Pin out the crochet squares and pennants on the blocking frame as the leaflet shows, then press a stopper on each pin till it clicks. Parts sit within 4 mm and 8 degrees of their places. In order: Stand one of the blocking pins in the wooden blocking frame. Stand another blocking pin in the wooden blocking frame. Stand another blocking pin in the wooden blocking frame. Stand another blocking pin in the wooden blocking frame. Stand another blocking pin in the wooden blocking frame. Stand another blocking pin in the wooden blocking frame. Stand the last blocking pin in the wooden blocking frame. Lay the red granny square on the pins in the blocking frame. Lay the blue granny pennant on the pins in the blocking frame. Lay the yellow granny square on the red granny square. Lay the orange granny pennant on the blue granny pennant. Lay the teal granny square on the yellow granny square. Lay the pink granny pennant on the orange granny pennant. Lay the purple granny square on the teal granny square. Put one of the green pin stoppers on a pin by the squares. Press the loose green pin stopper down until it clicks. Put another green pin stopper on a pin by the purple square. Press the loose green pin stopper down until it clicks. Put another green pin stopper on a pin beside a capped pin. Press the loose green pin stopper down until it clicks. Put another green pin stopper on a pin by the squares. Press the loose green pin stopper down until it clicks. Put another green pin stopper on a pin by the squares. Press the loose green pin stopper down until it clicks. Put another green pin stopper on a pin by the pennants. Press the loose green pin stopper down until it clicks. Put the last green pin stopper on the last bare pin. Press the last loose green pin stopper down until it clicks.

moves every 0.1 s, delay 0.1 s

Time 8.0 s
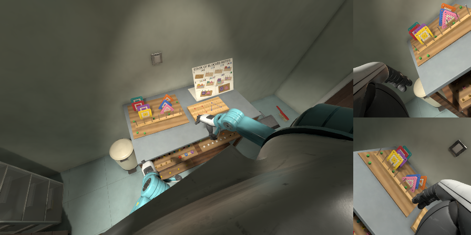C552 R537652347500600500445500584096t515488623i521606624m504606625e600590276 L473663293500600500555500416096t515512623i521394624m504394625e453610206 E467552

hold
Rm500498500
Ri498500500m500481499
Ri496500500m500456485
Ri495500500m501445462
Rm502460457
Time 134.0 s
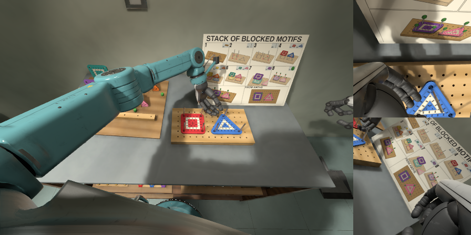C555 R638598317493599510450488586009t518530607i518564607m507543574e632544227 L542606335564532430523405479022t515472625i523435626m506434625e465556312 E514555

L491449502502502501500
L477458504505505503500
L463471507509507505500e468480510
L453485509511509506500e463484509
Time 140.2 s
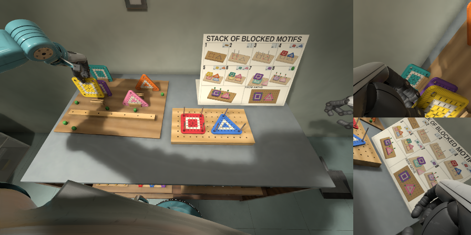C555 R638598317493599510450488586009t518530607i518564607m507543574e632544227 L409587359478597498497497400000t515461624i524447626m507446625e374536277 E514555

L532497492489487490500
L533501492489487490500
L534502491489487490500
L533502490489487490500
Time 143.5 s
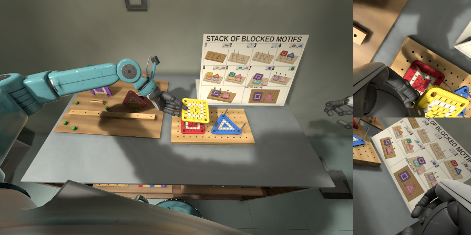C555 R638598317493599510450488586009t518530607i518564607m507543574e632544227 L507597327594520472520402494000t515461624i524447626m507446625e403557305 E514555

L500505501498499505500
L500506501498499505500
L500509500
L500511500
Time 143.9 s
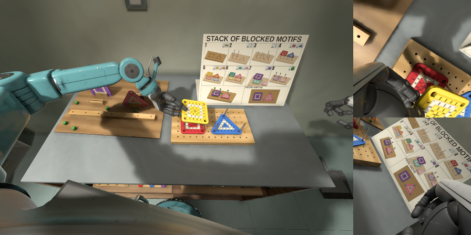C555 R638598317493599510450488586009t518530607i518564607m507543574e632544227 L507599328593526473526403497000t515461624i524447626m507446625e404556306 E514555

L500514500
L500516500
L500514500e502502501
L500509500e502500501
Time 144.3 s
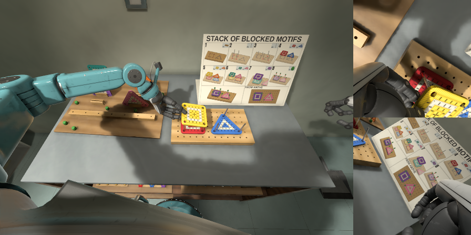C555 R638598317493599510450488586009t518530607i518564607m507543574e632544227 L507604328593526473527404497000t515461624i524447626m507446625e405559305 E514555

L500504500
hold
L500501500t504480492i497511495
hold
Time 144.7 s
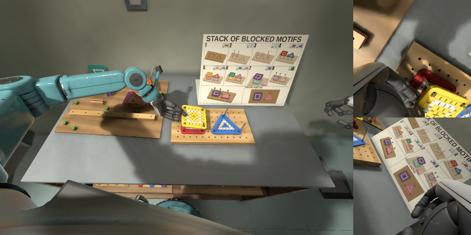C555 R638598317493599510450488586009t518530607i518564607m507543574e632544227 L507607328593526473527404497000t515461624i524447626m507446625e406559306 E514555

L500501500500500501500
L501504499500499502500
L501508499500499503500
L501510499500499504500
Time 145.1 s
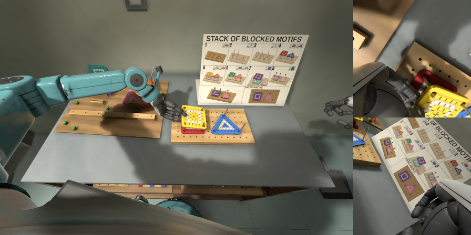C555 R638598317493599510450488586009t518530607i518564607m507543574e632544227 L507608328592528474528404497000t516461624i525447626m507446625e406559306 E514555

L501510499500499504500
L501506499
hold
hold
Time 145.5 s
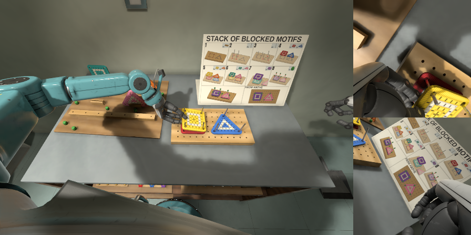C555 R638598317493599510450488586009t518530607i518564607m507543574e632544227 L507612327591532475532405497000t516461624i525447626m507446625e408560306 E514555

hold
Lt502490497i498506498m499504498
Lt501500500i500501500m500501500
Lt500501500i500499500m500499500
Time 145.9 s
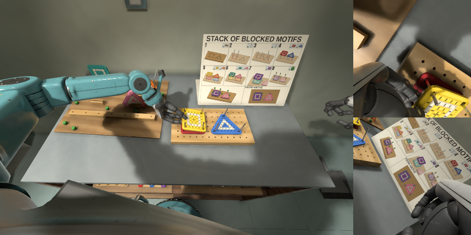C555 R638598317493599510450488586009t518530607i518564607m507543574e632544227 L507612327591532475532405497000t516461624i525447626m507446625e408560306 E514555

Lt500501500i500499500m500498500
Lt500501500i500498500m500497500
Lt500502500i500497500m500497500
Lt500505499i500493499m500495499
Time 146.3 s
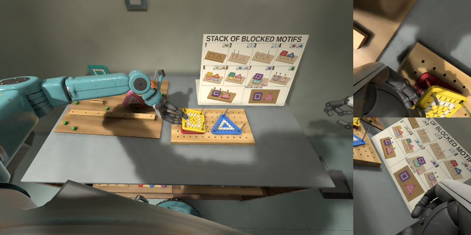C555 R638598317493599510450488586009t518530607i518564607m507543574e632544227 L507612327591532475532405497005t516464625i525445626m507443625e408560306 E514555

Lt500504500m500496500
Li499496500
Lt499501500i499499500
hold
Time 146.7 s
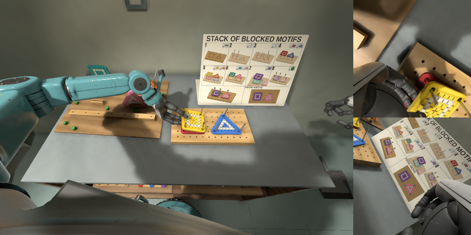C555 R638598317493599510450488586009t518530607i518564607m507543574e632544227 L507612327591532475532405497014t516468625i525438625m507439625e408560306 E514555

hold
hold
L493500502t500503500i500497500m500497500
L487499504t500504500i500496500m500496500
L485494505t500503500
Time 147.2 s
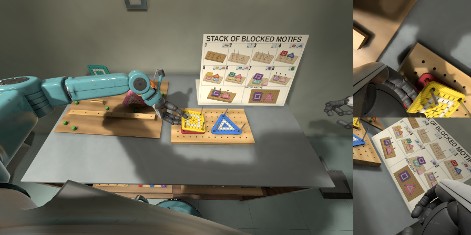C555 R638598317493599510450488586009t518530607i518564607m507543574e632544227 L506612328591532475532405497016t515469624i524438625m507438625e407559306 E514555

L486487505501501500500
L488477506503502500500
L488471510506503501500
L485477516511506501500
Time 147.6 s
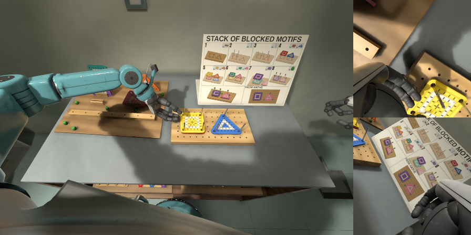C555 R638598317493599510450488586009t518530607i518564607m507543574e632544227 L500606330591533474532406495022t515472624i524435625m507435625e402556305 E514555

L481487521515508501500
L478493523516509502500
L478493523517509502500
L479494523517509502500
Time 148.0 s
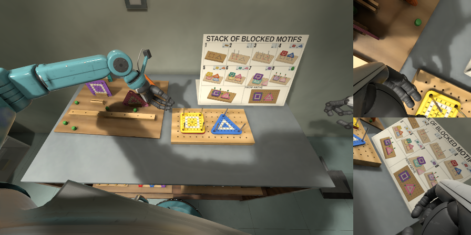C555 R638598317493599510450488586009t518530607i518564607m507543574e632544227 L493600338587540472533409474022t515472624i524435625m507435625e399552303 E514555

L479494523517509502500
L478494524517509502500
L479493523517509502500e491492495
L479493523517509502500
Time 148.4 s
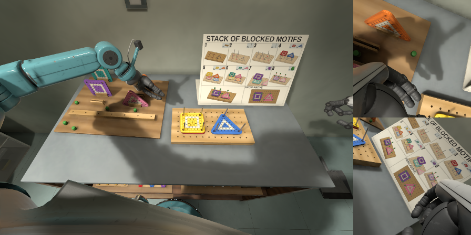C555 R638598317493599510450488586009t518530607i518564607m507543574e632544227 L483597348582549472530420448022t515472624i524435625m507435625e395550301 E514555

L479493523517509501500
L478494523517509501500
L478494522517508502500
L479494522517508502500
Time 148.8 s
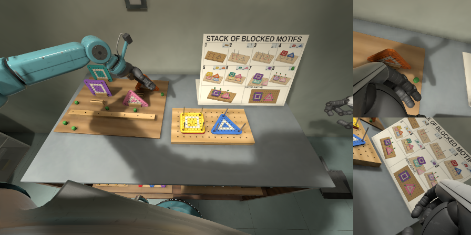C555 R638598317493599510450488586009t518530607i518564607m507543574e632544227 L474595358577558474522437426022t515472624i524435625m507435625e391547299 E514555

L479494522517509502500
L478494523517509502500
L478494523517509502500
L479494522517509501500
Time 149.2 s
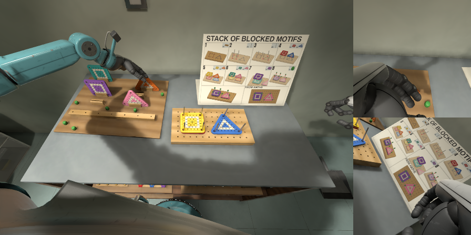C555 R638598317493599510450488586009t518530607i518564607m507543574e632544227 L465592368573566480513458410022t515472624i524435625m507435625e389547296 E514555

L479494522518509501500
L478494522518508502500
L478497522517508502500
L481510520515508502500
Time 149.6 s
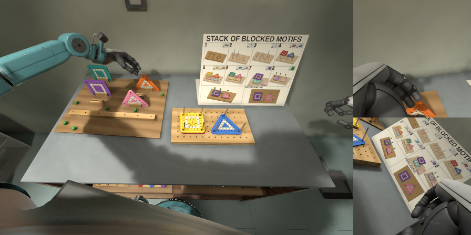C555 R638598317493599510450488586009t518530607i518564607m507543574e632544227 L455590377569572488502482402022t515472624i524435625m507435625e388548295 E514555

L484524516512507501500
L491528509507504501500e506513502
L496523503e504508501
L500513500501500500500e502504500
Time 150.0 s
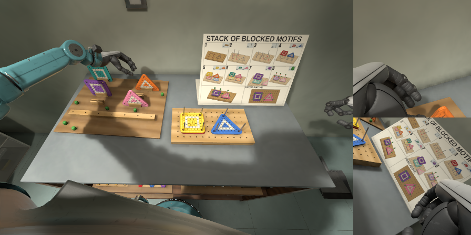C555 R638598317493599510450488586009t518530607i518564607m507543574e632544226 L449597384567574494492499400022t515472624i524435625m507435625e390554295 E514555

L500505500
hold
hold
L505505499
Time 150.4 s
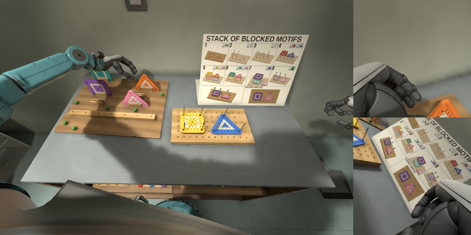C555 R638598317493599510450488586009t518530607i518564607m507543574e632544227 L448601384567574495492500400022t515472624i524435625m507435625e390555295 E514555

L510511499
L513515498500500501500
L513515499t500497500i500502500m500503500
L512513499t500494500i500505500m500505500
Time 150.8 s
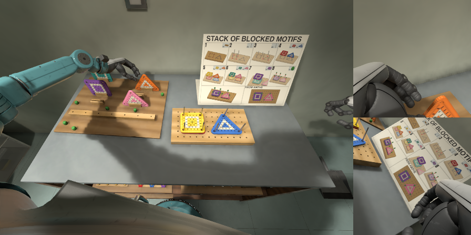C555 R638598317493599510450488586009t518530607i518564607m507543574e632544227 L452605384566575495492500400022t515472624i524435625m507435625e392556296 E514555

L509511499m500505500
L505506499t500496500i500505500m500504500
Lt501496499i500502500m500503499
L500501500t500499500i500502500m500501500
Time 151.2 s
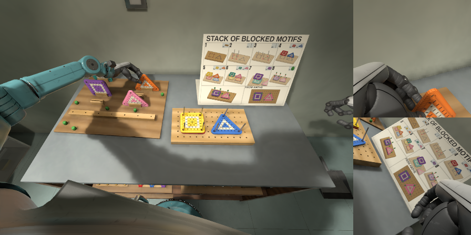C555 R638598317493599510450488586009t518530607i518564607m507543574e632544227 L456609384566575495492500400011t515466624i524440625m507440625e394558297 E514555

Lt500496499i500502499m500503499
Lt500500501i500502500m500502500
Lt500497500i500504500m500505500
Lt500497501
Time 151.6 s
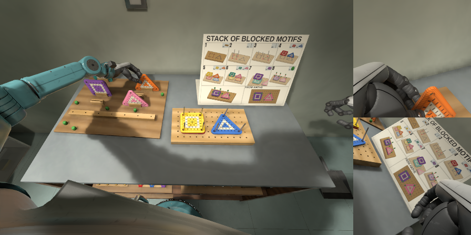C555 R638598317493599510450488586009t518530607i518564607m507543574e632544227 L456609384566575495492500400006t515463624i524442625m507443625e394559297 E514555

Lt500495500i500505500m500505500
Lt500501500i500505500m500499500
Lt500493497i499502499m499503498
Lt501485494i498504497m499506496
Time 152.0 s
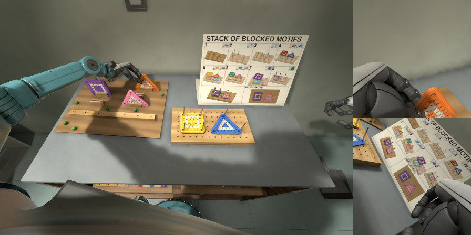C555 R638598317493599510450488586009t518530607i518564607m507543574e632544227 L456609384566575495492500400003t515463625i524446626m507446626e394559297 E514555

Lt502478491i498507496m499509495
Lm499509496
Lt502481493i498509497
hold
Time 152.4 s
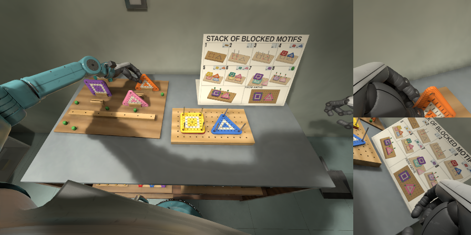C555 R638598317493599510450488586009t518530607i518564607m507543574e632544227 L456609384566575495492500400000t515461624i524446625m506446625e394559297 E514555

hold
hold
L500490500
L500480500
L502471499499500500500
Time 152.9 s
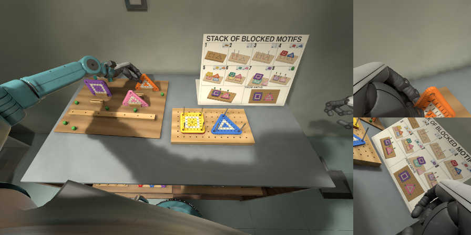C555 R638598317493599510450488586009t518530607i518564607m507543574e632544227 L456608384566575495492500400000t515460624i524446625m506446625e393558297 E514555

L507468496497500500500
L520475489491499501500
L535486481484498502500
L543492477481498502500e514488516
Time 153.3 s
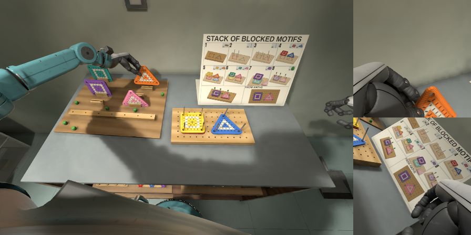C555 R638598317493599510450488586009t518530607i518564607m507543574e632544227 L459596381566575491493494400000t515460624i524446625m506446625e392552298 E514555

L544494477481498502500e517491516
L544494477481498502500e521494517
L544495476480498502500e525494518
L544494476480498502500e527494518
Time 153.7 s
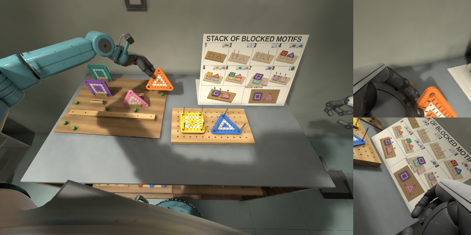C555 R638598317493599510450488586009t518530607i518564607m507543574e632544227 L478593371564572473497467406000t515460624i524446625m506446625e399548304 E514555

L543494476480498502500e530495518
L543495477480498502500
L543495477481498502500
L543495476481498502500
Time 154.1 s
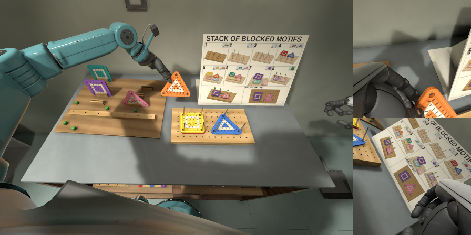C555 R638598317493599510450488586009t518530607i518564607m507543574e632544227 L496591360563563455501441419000t515460624i524446625m506446625e411546312 E514555

L543495476481498502500
L544495476481498503500
L544495476481498503500e541498508
L543495475481498502500e541498506
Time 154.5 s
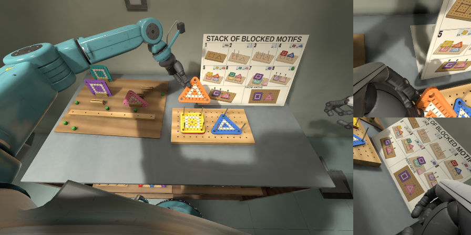C555 R638598317493599510450488586009t518530607i518564607m507543574e632544227 L514588349563550441506421439000t515460624i524446625m506446625e427546317 E514555

L543496475481497502500
L543496476481497502500
L542499476481498502500
L538511478483498501500
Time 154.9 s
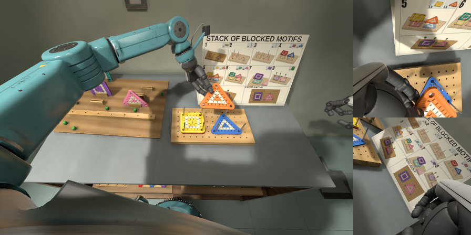C555 R638598317493599510450488586009t518530607i518564607m507543574e632544226 L533586338564534431511407464000t515460624i524446625m506446625e445546318 E514555

L531524482486498501500
L518528490492499501500
L507523496
L501514499
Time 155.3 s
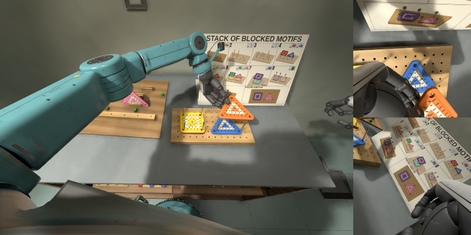C555 R638598316493599510450488586009t518530607i518564607m507543574e632544226 L546593330565521427513402484000t515460624i524446625m506446625e461552314 E514555

hold
Lt501482493i498510496
hold
L499500501
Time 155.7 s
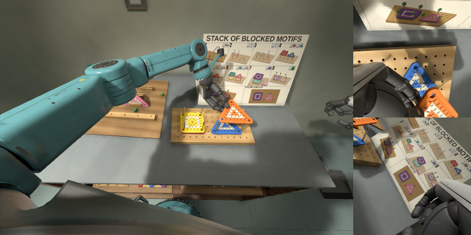C555 R638598317493599510450488586009t518530607i518564607m507543574e632544226 L546596330565521427513402484000t515460624i524446625m506446625e462554314 E514555

L499502501501500501500
L499504502502501501500
L499505501503502501500
L499505501502502502500
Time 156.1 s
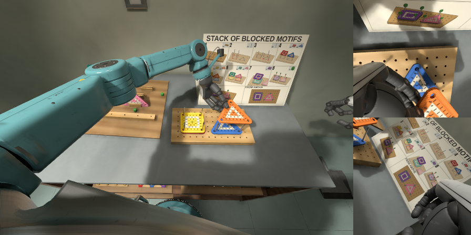C555 R638598316493599510450488586009t518530607i518564607m507543574e632544226 L546597331564523427514403482000t515460624i524446625m506446625e462553314 E514555

L499506501
L500508500501500500500
L500511500
L500513500
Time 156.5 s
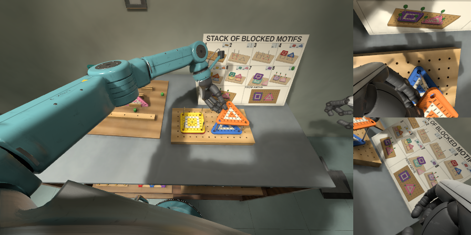C555 R638598316493599510450488586009t518530607i518564607m507543574e632544226 L545600331563525426515403480000t515460624i524446625m506446625e464554313 E514555

L500512499
L500509499
L500507501
L500506502
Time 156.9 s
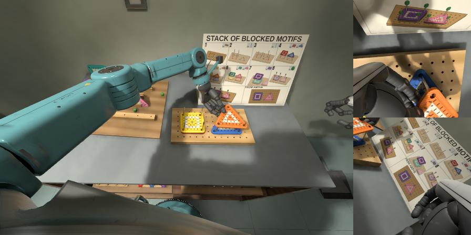C555 R638598317493599510450488586009t518530607i518564607m507543574e632544226 L545605331563525426515403480000t515460624i524446625m506446625e464556312 E514555

L500504501
hold
hold
hold
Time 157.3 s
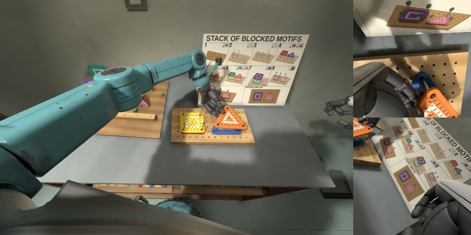C555 R638598316493599510450488586009t518530607i518564607m507543574e632544226 L545606331563525426515403480000t515460624i524446625m506446625e466557312 E514555

L501505500501501502500
L501510500502501503500
L502512500502501504500
L501511499502501503500
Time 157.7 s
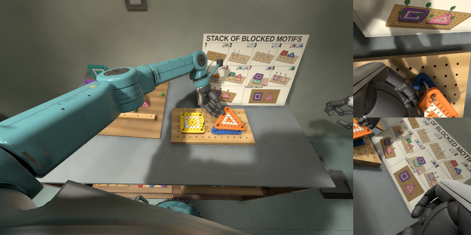C555 R638598316493599510450488586009t518530607i518564607m507543574e632544226 L545608331562528426517404478000t515460624i524446625m506446625e468557311 E514555

L501506499
hold
hold
Lt500487495i498508496m500507496
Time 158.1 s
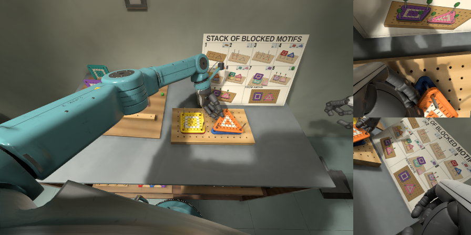C555 R638598316493599510450488586009t518530607i518564607m507543574e632544226 L546611331560530426519405476000t515460624i524446625m506446625e470557310 E514555

Lt500496499i499503499m500503499
Lt500501500i500499500m500499500
Lt500501500i500498500
Lt500501500i500498500m500498500
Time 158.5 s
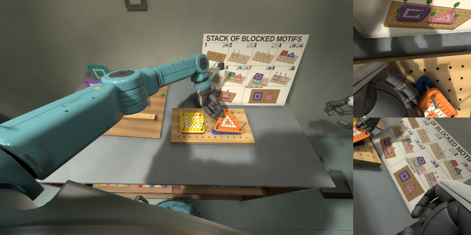C555 R638598316493599510450488586009t518530607i518564607m507543574e632544226 L546611331560531426519405476002t515462625i524445625m506445626e470557310 E514555

Lt500501500i500497500m500498500
Lt500505499i500495500m500495499
Lt500504500m500495500
hold
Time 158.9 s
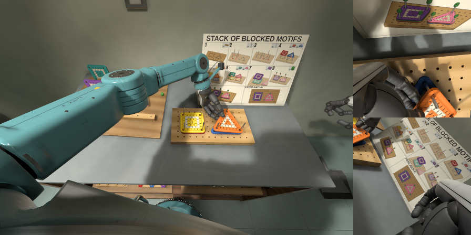C555 R638598316493599510450488586009t518530607i518564607m507543574e632544226 L546611331560531426519405476007t515464624i524442625m506442625e470557310 E514555

hold
Lt501501500
hold
hold
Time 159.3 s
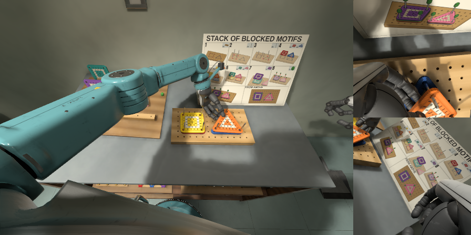C555 R638598316493599510450488586009t518530607i518564607m507543574e632544226 L546611331560531426519405476014t515467624i524439625m506439625e470557310 E514555

hold
L496500505t500503500i500497500m501497500
L491500510t500504500i500496500m501495500
L489495512
L490489511m500495500
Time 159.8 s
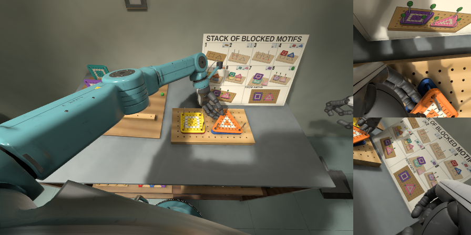C555 R638598317493599510450488586009t518530607i518564607m507543574e632544227 L544611333560531426519405476018t515470624i524437625m507437625e471557310 E514555

L494474508m500498500
L496461505500500501500m500501500e485479511
L489455506502502502500
L479458510505505504500
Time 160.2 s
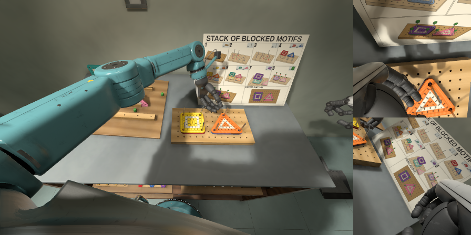C555 R638598316493599510450488586009t518530607i518564607m507543574e632544226 L541601336560531426520405476022t515472624i524435625m507433625e467551313 E514555

L467472517507507506500
L458486521509509508500
L453493523510510508500
L453494523511511508500
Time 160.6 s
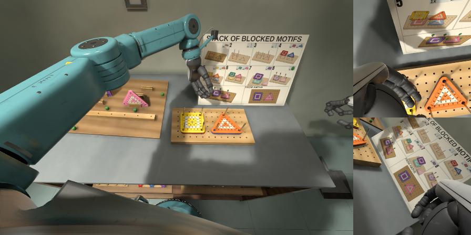C555 R638598317493599510450488586009t518530607i518564607m507543574e632544227 L528589343550543425525410465022t515472624i524435625m507435625e459542317 E514555

L453494523511511509500
L453495522511511509500e481484503
L453495522511510509500
L453495523511510509500
